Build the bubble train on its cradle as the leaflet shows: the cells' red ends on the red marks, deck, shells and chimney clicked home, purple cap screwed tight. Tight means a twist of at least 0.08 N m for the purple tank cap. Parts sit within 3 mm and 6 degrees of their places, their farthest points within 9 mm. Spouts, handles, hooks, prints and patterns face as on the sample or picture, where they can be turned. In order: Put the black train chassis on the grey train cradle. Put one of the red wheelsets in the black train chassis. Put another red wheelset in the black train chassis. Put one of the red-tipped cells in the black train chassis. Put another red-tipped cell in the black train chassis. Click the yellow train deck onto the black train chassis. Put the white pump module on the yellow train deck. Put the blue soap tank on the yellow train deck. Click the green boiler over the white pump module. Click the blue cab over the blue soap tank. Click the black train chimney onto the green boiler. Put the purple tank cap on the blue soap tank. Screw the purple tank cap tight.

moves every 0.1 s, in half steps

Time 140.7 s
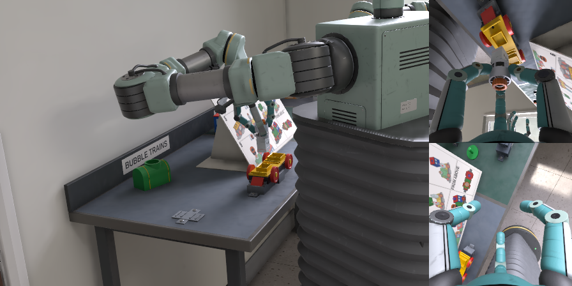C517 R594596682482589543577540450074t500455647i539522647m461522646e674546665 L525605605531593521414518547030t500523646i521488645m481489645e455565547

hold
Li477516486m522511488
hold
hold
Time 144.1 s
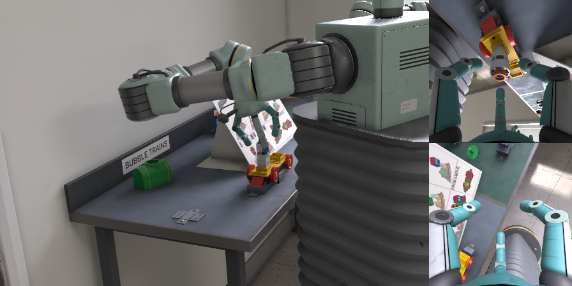C517 R594596682482589543577540450074t500455647i539522647m461522646e674546665 L524612605526595515413516546069t500543647i537479647m463479646e457567551

L497414497
L469414495500494508500
L436420491502486518500
L398440487507474532500
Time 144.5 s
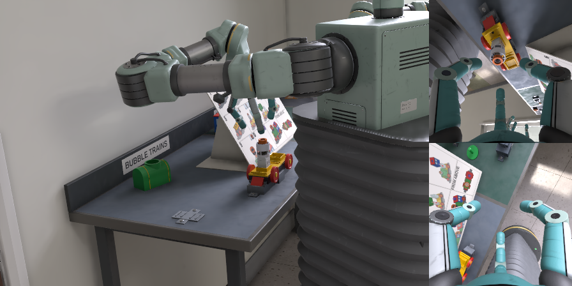C517 R594596682482589543577540450074t500455647i539522647m461522646e674546665 L522601605523596515412514545071t500544647i537478647m463478646e456558551

L371458483510462544500
L356476482516456547500
L347488482520452545500
L350496482522454541500
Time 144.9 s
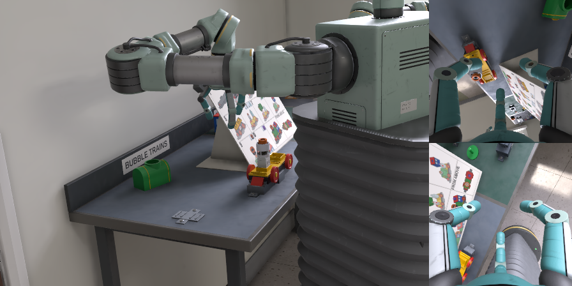C517 R594596682482589543577540450074t500455647i539522647m461522646e674546665 L499595603495597525404489524071t500544647i537478647m463478646e453549539

L356500482523456537500
L373502484520464531500
L390504487516474524500
L415502490511484517500
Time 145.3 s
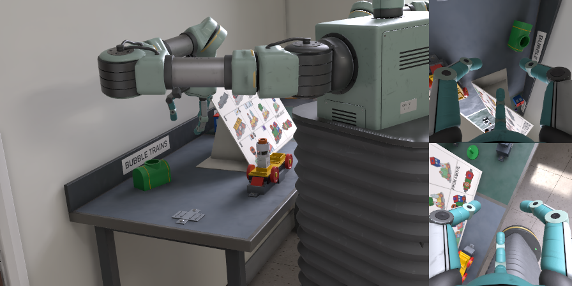C517 R594596682482589543577540450074t500455647i539522647m461522646e674546665 L477595601473591532404471501071t500544647i537478647m463478646e452549526

L439502491
L465500493
hold
hold
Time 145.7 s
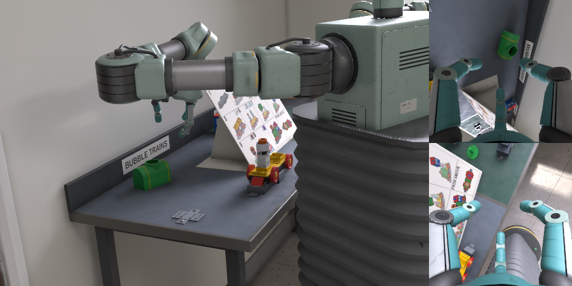C517 R594596682482589543577540450074t500455647i539522647m461522646e674546665 L469596600468589533406467497071t500544647i537478647m463478646e452551520

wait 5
L503496500
hold
hold
hold
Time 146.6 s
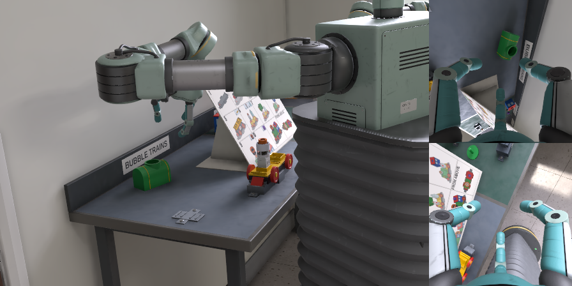C517 R594596682482589543577540450074t500455647i539522647m461522646e674546665 L469596600468589533406467497071t500544647i537478647m463478646e452551520

hold
B500499501
B501495503
B502489507
B503482510
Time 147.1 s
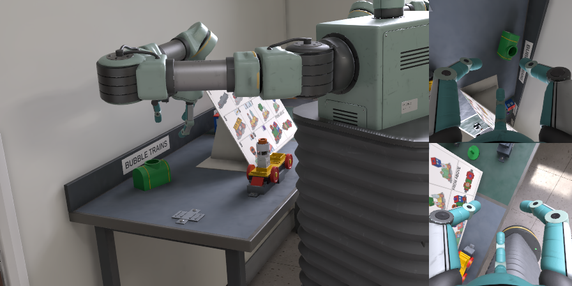C517 R593596683482589543577540451074t500455647i539522647m461522646e674546668 L469596600468589533406467496071t500544647i537478647m463478646e454551520

B503476514
B504471517
B506465521
B507460524
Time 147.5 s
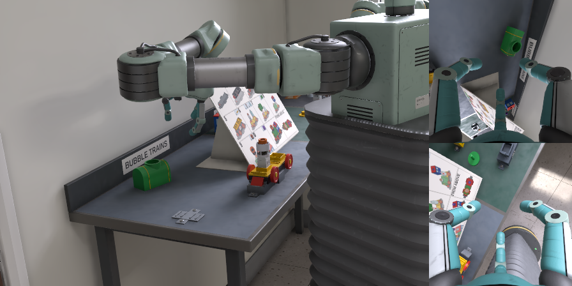C517 R596596692480589542580540454074t500455647i539522647m461522646e677546680 L476596602466589531406467491071t500544647i537478647m463478646e464550522

B507456527
B508452529
B509447532
B510443534
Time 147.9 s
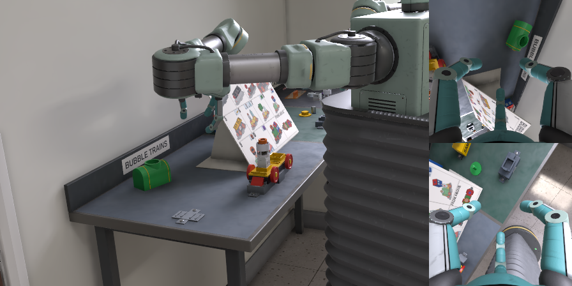C517 R598596706476589540583540462074t500455647i539522647m461522646e680546701 L486596606463589528407467483071t500544647i537478647m463478646e482551525

B511439536
B511436538
B512434540
B512432541
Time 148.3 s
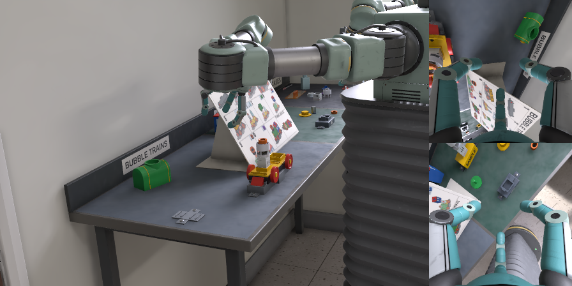C517 R600596725472589537587540471074t500455647i539522647m461522646e681546730 L500596613460589524410467473071t500544647i537478647m463478646e504551532

B513430542
B513429543
B513429544
B513429543
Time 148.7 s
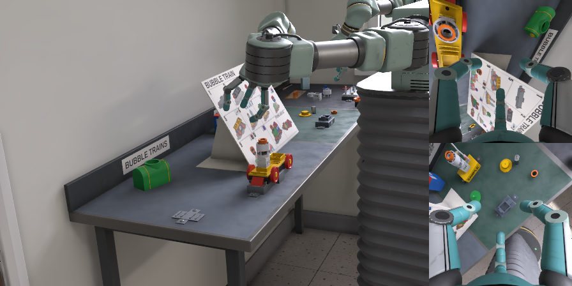C517 R598596746467589533590540483074t500455647i539522647m461522646e679546761 L514596623458589518414467461071t500544647i537478647m463478646e529551542

B513429543
B513430542
B512431542
B512433540
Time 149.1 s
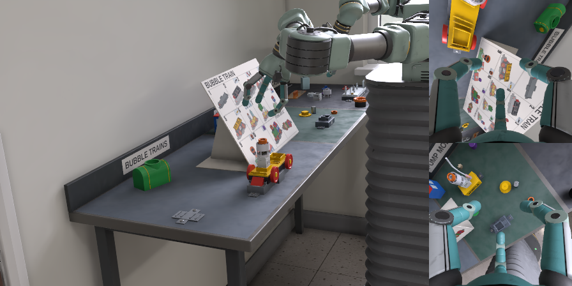C517 R594596767463589528592540494074t500455647i539522647m461522646e672546792 L527596634456589513420467451071t500544647i537478647m463478646e552551556

B511436539
B511439537
B510441535
B510445533
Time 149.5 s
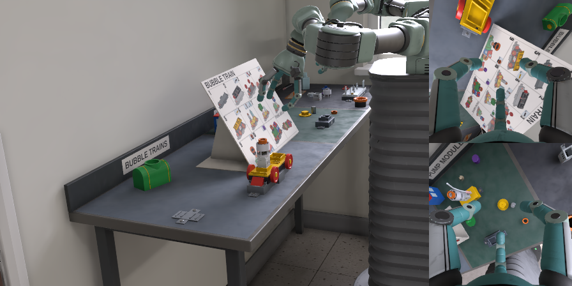C517 R589596785460589524592540505074t500455647i539522647m461522646e663546819 L537596645454589508426467442071t500544647i537478647m463478646e570551571

B509449531
B508454528
B506459525
B506464522
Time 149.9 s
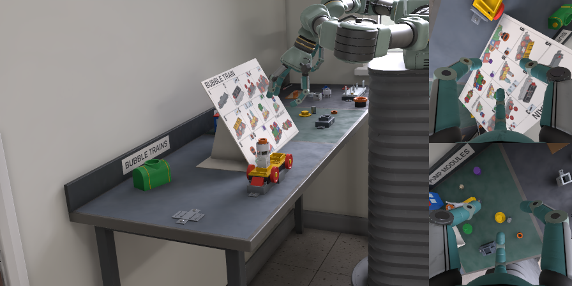C517 R583596799459589520591540513074t500455647i539522647m461522646e654546838 L543596654454589504431467436071t500544647i537478647m463478646e583551583

B505469519
B504474515
B503480512
B502486508
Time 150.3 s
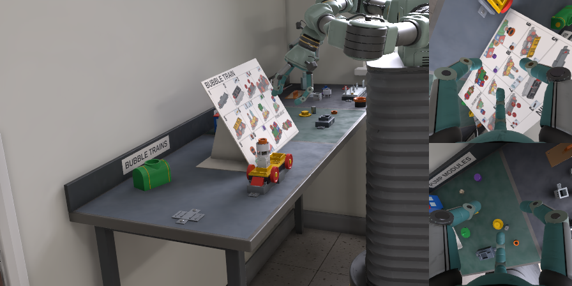C517 R579596806457589518590540517074t500455647i539522647m461522646e649546849 L547596660454589501434467432071t500544647i537478647m463478646e590551590

B501492505
hold
hold
hold
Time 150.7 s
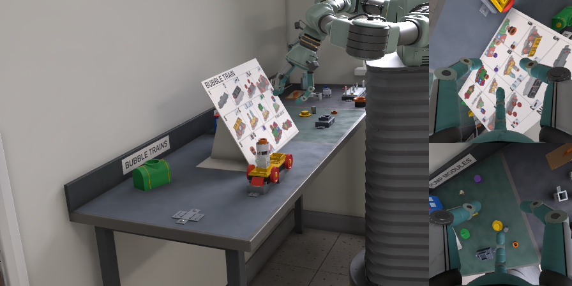C517 R579596807457589518590540518074t500455647i539522647m461522646e648546851 L547596660454589501435467432071t500544647i537478647m463478646e591551591

hold
hold
hold
hold
